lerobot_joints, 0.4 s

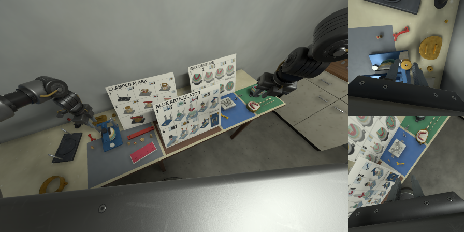R joints 131 61 -126 128 -78 -5 -4, 464 -434 342, 32 -14 -94, -40 -91 0, 26. L joints 78 52 -96 81 -74 -5 30, 527 450 117, 0 0 -100, 100 3 0, 34. Torso joints 891. Base. Camera 121 -7 725, 56 -5 -83, -9 -100 0
{"right_j1.pos": 131.1, "right_j2.pos": 61.4, "right_j3.pos": -126.4, "right_j4.pos": 128.0, "right_j5.pos": -77.6, "right_j6.pos": -5.3, "right_j7.pos": -4.1, "right_grip.pos": 24, "left_j1.pos": 78.2, "left_j2.pos": 51.9, "left_j3.pos": -96.0, "left_j4.pos": 80.7, "left_j5.pos": -73.5, "left_j6.pos": -4.8, "left_j7.pos": 30.1, "left_grip.pos": 31, "t1.pos": 890.9, "forward.pos": 0.0, "left.pos": 0.0, "turn_left.pos": 0.0}

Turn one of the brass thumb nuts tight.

{"right_j1.pos": 131.2, "right_j2.pos": 61.4, "right_j3.pos": -126.3, "right_j4.pos": 128.0, "right_j5.pos": -77.6, "right_j6.pos": -5.2, "right_j7.pos": -4.0, "right_grip.pos": 24, "left_j1.pos": 77.3, "left_j2.pos": 51.8, "left_j3.pos": -94.2, "left_j4.pos": 80.2, "left_j5.pos": -74.7, "left_j6.pos": -5.5, "left_j7.pos": 80.9, "left_grip.pos": 31, "t1.pos": 890.6, "forward.pos": 0.0, "left.pos": 0.0, "turn_left.pos": 0.0}
